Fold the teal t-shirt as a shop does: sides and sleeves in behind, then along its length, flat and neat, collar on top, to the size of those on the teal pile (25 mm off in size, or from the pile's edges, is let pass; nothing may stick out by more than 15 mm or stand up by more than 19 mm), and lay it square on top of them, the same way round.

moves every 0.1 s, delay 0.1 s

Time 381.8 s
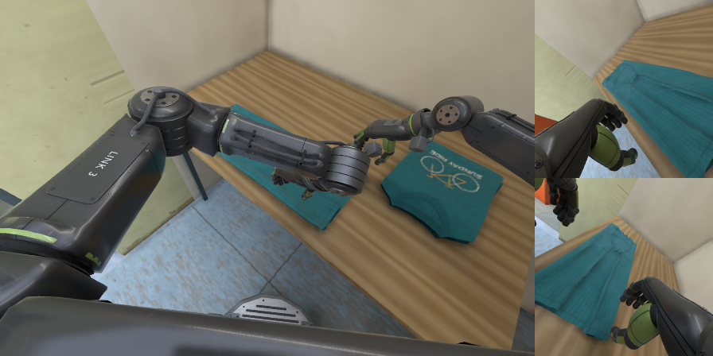C555 R573622354500600500429500570047t515516624i521577626m504578625r487578622l473581609e621568269 L520619325500600500553500415047t515484624i521423625m504422625r487422622l472419609e459562319 E506554

R503494508500494500500 L524498492500499500500
R502495507500494500500 L521498492500499499500
R501496506500494500500 L518498493500499499500
R501496505501495499500 L514498494
R501497504501496499500 L511499495501499500500
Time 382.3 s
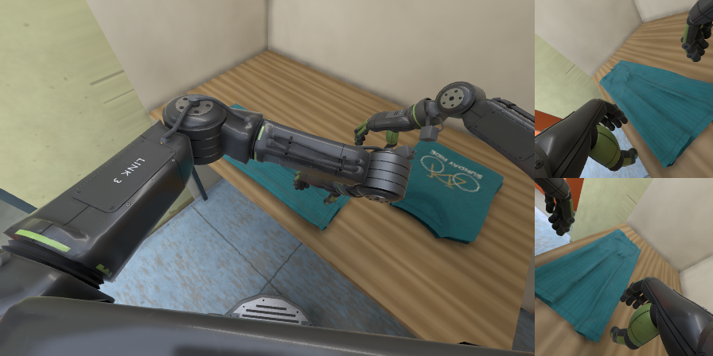C555 R575620358499600500421499561047t515516624i521577626m504578625r487578622l473581609e617568274 L532619322500600500554500416047t515484624i521423625m504422625r487422622l472419609e472563315 E506554

R501498502 L508499496
R499498501500499500500 L506499497
R499498500500499500500
hold
hold
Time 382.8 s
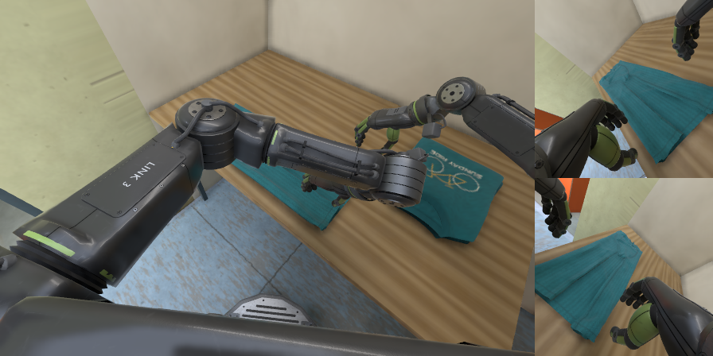C555 R575619359500600501418500558047t515516624i521577626m504578625r487578622l473581609e616569275 L536619321500600501555501417047t515484624i521423625m504422625r487422622l472419609e476563313 E506554

L499498499
hold
hold
hold
R498498499 L498499499
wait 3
R499501499 L499501499
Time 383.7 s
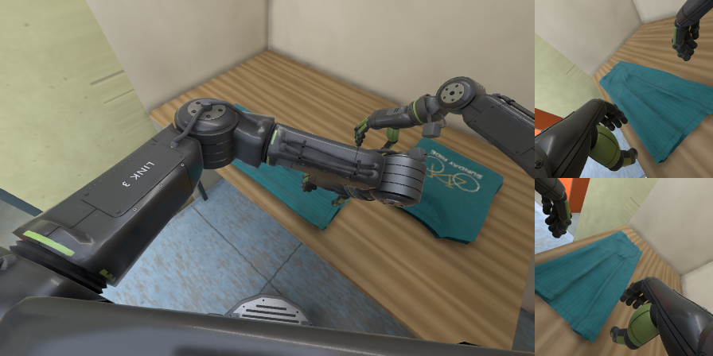C555 R575619359500600500418500558047t515516624i521577626m504578625r487578622l473581609e616568275 L536619321500600501555501417047t515484624i521423625m504422625r487422622l472419609e476563313 E506554

R499507499e499505501 L499506499e501505500
R499515499e499513501 L499514498e501513500
R499521498e499520501 L498521498e501520500
R499522498e499523501 L499523499e501523499
R499519499e499521501 L499520500e501520500
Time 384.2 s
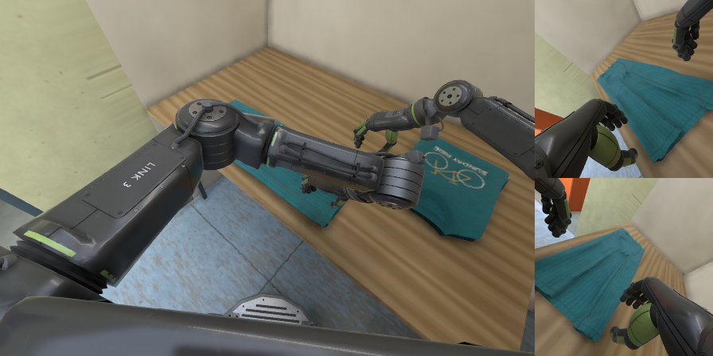C555 R575621359500600500418500558047t515516624i521577626m504578625r487578622l473581609e616569275 L536620320499600501555501417047t515484624i521423625m504422625r487422622l472419609e476564313 E506554

R499519500e499521502 L499520499e501520500
R499520499e499522502 L499520499e501522500
R499521499e499523501 L499521499e501523500
R499518499e499522501 L499518499e501521500
R499511499e499517501 L499511499e500516500
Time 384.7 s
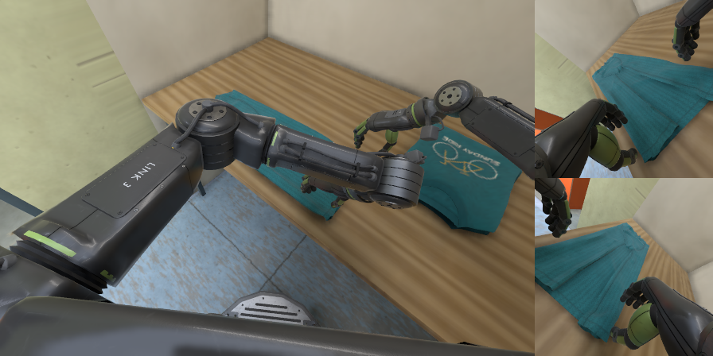C555 R575621359500600500418500558047t515516624i521577626m504578625r487578622l473581609e616568276 L536620320500600501555501417047t515484624i521423625m504422625r487422622l472419609e476563314 E506554

Re500508501 Le500507500
hold
hold
hold
hold
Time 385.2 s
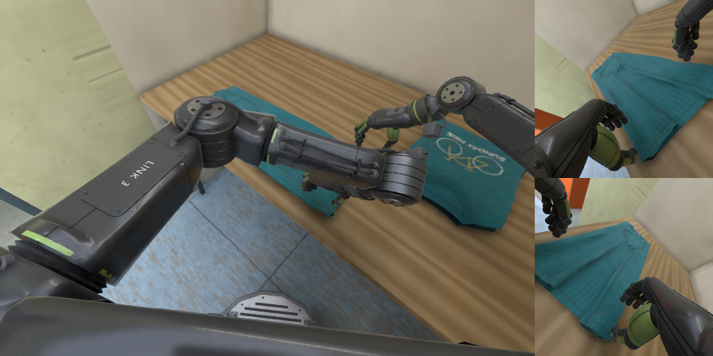C555 R575619359500600500418500558047t515516624i521577626m504578625r487578622l473581609e616568276 L536618321500600501555501417047t515484624i521423625m504422625r487422622l472419609e476563314 E506554

R499501500 L500502500
R499504501 L500504501
R499507503 L501507502
R500509504 L502510503
R500510503 L502511502
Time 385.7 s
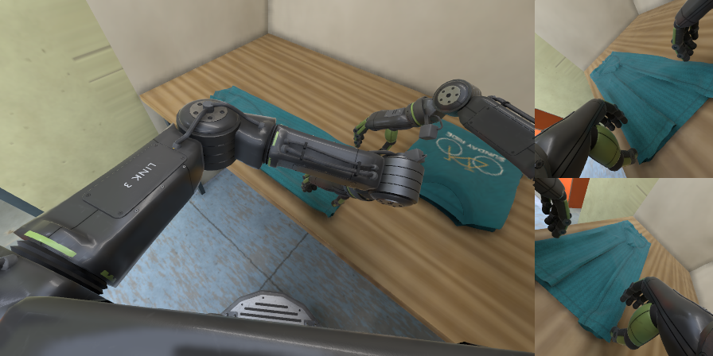C555 R576623361500600500418500558047t515516624i521577626m504578625r487578622l473581609e615569277 L537622322500600501555501417047t515484624i521423625m504422625r487422622l472419609e477564313 E506554

R499510501 L501510501499499499500
R499510500500500500500 L500511500
R499511500 L499511500
R499511499 L499511500e501513497
R499510499 L499511499e500517496
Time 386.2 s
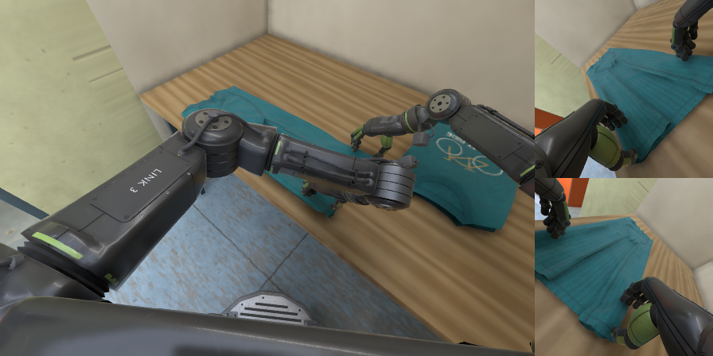C555 R576629362500600500419500558047t515516624i521577626m504578625r487578622l473581609e613572278 L537628322500600499556499417047t515484624i521423625m504422625r487422622l472419609e477569312 E506554

R499508499 L498509499e500512497
R499505499 L499506499e501505498
R499502499 Le502501499
hold
hold
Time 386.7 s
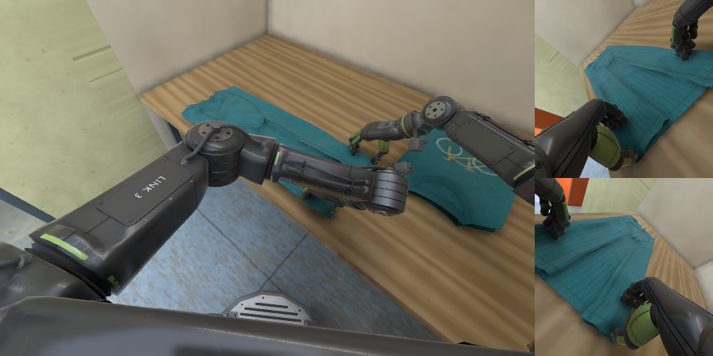C555 R576632362500600500418500558047t515516624i521577626m504578625r487578622l473581609e613574278 L537631322500600500556500417047t515484624i521423625m504422625r487422622l472419609e477572311 E506554

hold
R499499499m499500500
R499501499 L498501500
R499502499 L498502500
R499502499 L499502499
R499502499 L499502499
R499502499m501500500 L499502499
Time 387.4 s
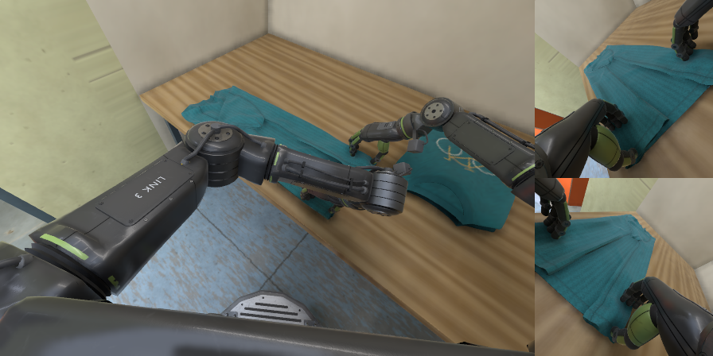C555 R576633362500600500418500558047t515516624i521577626m503578625r487578622l473581609e613574278 L537632322500600500556500417047t515484624i521423625m504422625r487422622l472419609e477573311 E506554

R499502499 L499502499
R499502499
R499502499 L500501499
Ri501501500
R499502499m500501501 L499501500
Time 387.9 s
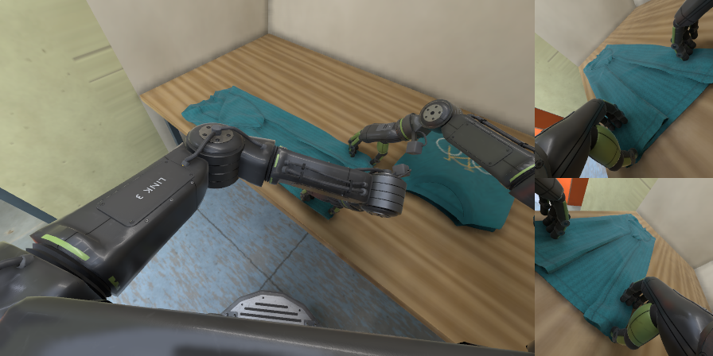C555 R576634362500600501419499558046t515516624i521577626m504577625r487578622l473581609e613575278 L537633323500600500556500417047t515484624i521423625m504422625r487422622l472419609e477573311 E506554

L499502500
R499503498t500501501
L499501499
Ri500502500
Lm500500501
Rm499502501
Lt500501501
Li500499500
Lm500499500
Rt500500499m500502500 L499502499
R499503499
hold
L499502500499500499500t501502500
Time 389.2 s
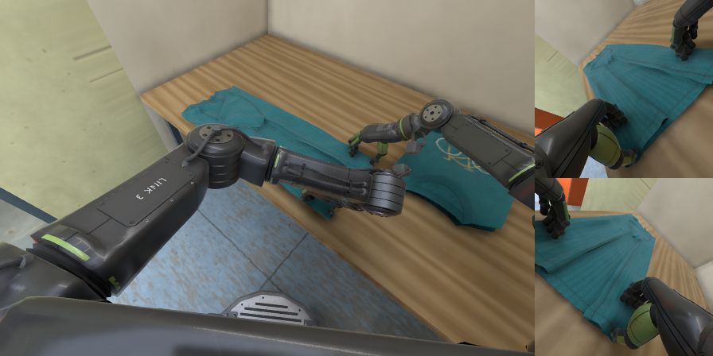C555 R576634362500600501419499558047t515516624i521578625m504578625r487578622l473581609e612575278 L537633323501600499556499417047t515483625i521422625m504422625r487422622l472419609e477573312 E506554

Ri499501500m500502501
L499501499
L499501499
Ri500501500
Lt501502499i500501500
Rt501501501
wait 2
Rt500506500i501495500m500496501r500495500l500496500 Lt500496500i500505500m500505500r500505500l500504500
Rm500495500 L499502499t500495501
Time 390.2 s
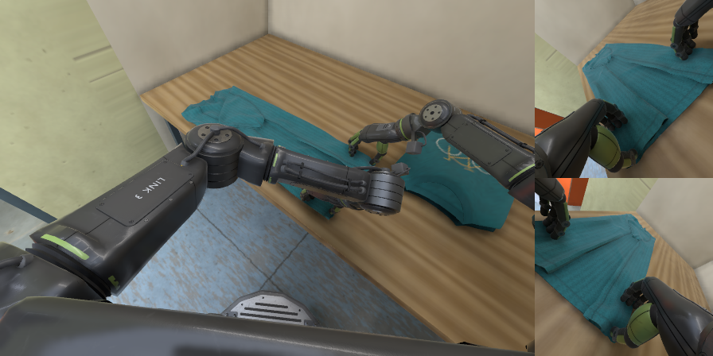C555 R576634362500600501419499558047t515516625i521578625m504578625r487578622l473581609e612575278 L537634323501600499556498417048t515485624i521423625m504423625r487422622l472420609e477573312 E506554

Ri500495500m500495500r500495500l500496500 Li500505500m500505500r500505500l500504500
Rt500505500i500495500m500494500r500495500l500496500 Lt500496500i500505500m500505500r500505500l501504500
Rt500505500i500495500r500495500l500496500 Lt500495500m500505500r500505500l501504500
Rt500506500i500495500m500495500r500495500l500496500 L499501499t500495500i500505500m500505500r500505500l500504500
Rt500506500i500495500m500494500r500495500l500496500 Lt500495500i500505500m500505500r500505500l500504500
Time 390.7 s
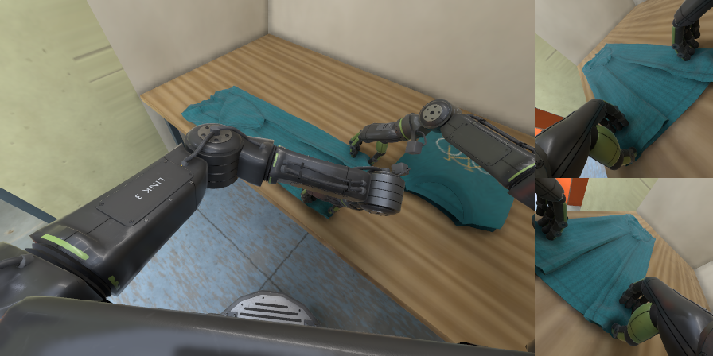C555 R576634362500600501419499558034t515521625i521571625m504570626r487569622l473573609e612575279 L537634323502600499556498417036t515481624i521430625m504430625r488431622l473427609e477574312 E506554

Rt500507499i500495500r500495500l500495500 L499502499t500494500i500505500m500505500r500505500l500504500
Rt500507499i500495500m500494500r500495500l500495500 Lt500494500i500505500m500505500r500505500l500505500
Rt500507500i500494500m500494500r500495500l500495500 Lt501494500i500505500m500505500r500505500l500505500
Rt500505500i500494500m500494500r500495500l500495500 Lt501493500i500506500m500505500r500505500l500506500
Rt500505500i500494500m500494500r500495500l500495500 Lt501493500i500506500m500505500r500505500l500506500
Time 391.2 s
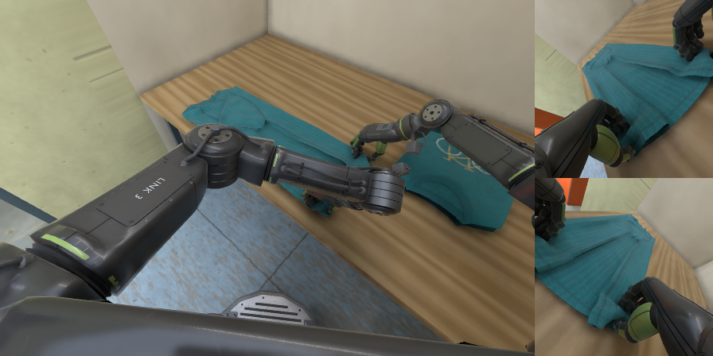C555 R576634362500600501419499558019t515529625i521564626m504563626r487561622l472566609e612575279 L538634323502600499556498417024t515476625i521437626m504437625r487439622l472434610e477574312 E506554

Rt500507499i500493499m500494499r500495500l500495500 Lt500493500i500506500m500505500r500505500l500506500
Ri500493499m500494499r500494500l500494500 Lt500492499i500507499m500505500r500505500l500506500
Rt500507500i500493500m500494500r500494500l500494500 L498501500t500491499i500508499m500505500r500506500l500506500
Rt500506500m500495500r500494500l500494500 Lt500496499i500507499m500506499r500506500l500506500
Rt500507499i500492499m500494499r500494500l500494500 L499502499i500507499m500506499r500506500l500506500
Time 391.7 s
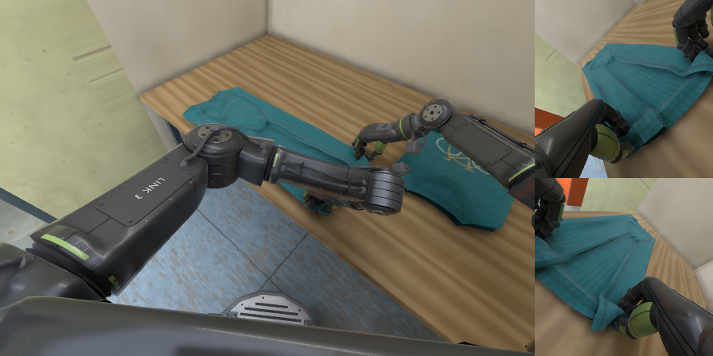C555 R576634362499600501419499558007t515534625i522557627m504555626r487552622l472557609e612575279 L537633323502600498556498417011t515470625i521445626m504443626r487447622l472444610e477573312 E506554

Rt500504499i500491498m500493499l500494500 Li500507499m500506499r500505500l501506500
Rt500503499i499496499l500495500 Li500507498m500506499
Rt501509498i499494498m501497499 Lm500507499
Rt503527490i498486494m501493496 Lt501492499i499504499m501503499
Rt505542480i498479490m501489494 Lt502474492i498511495m501506496
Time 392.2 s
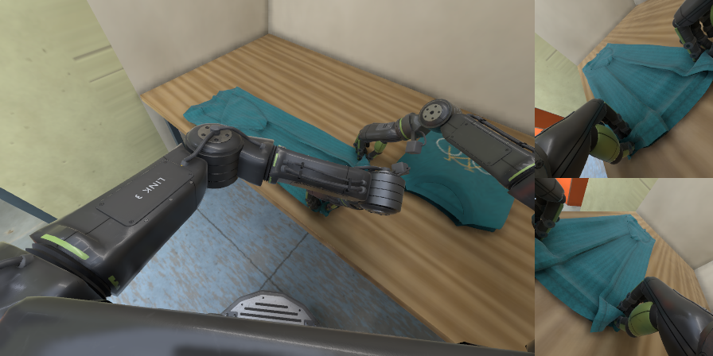C555 R576634362499600501419499558002t515534626i521551626m504552626r487548622l472549610e613575278 L538633323502600499556498417008t515472625i522450625m503448626r487453622l473451610e477573312 E506554

Rt507548473i497475487m501486492 L499502498t505459482i497520490m501511493
Lt506454475i497525487m501514492
Ri497473486
hold
R500503497t506546473m500485492 Li497526486m497515493
